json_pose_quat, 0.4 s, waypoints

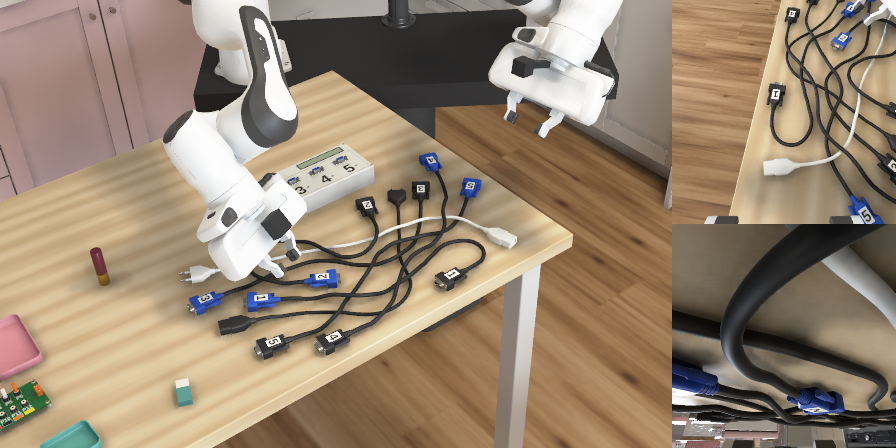R 893 -222 850, 30 55 -78, -87 48 1, 30. L 754 182 1011, 47 -50 -73, -72 -69 0, 47. Camera 2045 -56 1852, -78 -5 -63, -2 100 -6
{"right": {"position": [0.893, -0.222, 0.850], "rotation": [0.285, -0.478, 0.813, 0.171], "gripper": 0.030}, "left": {"position": [0.754, 0.182, 1.011], "rotation": [0.146, 0.856, -0.364, 0.338], "gripper": 0.047}}

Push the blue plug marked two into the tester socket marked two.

{"right": {"position": [0.895, -0.219, 0.845], "rotation": [0.287, -0.479, 0.812, 0.170]}, "left": {"position": [0.753, 0.182, 1.011]}}
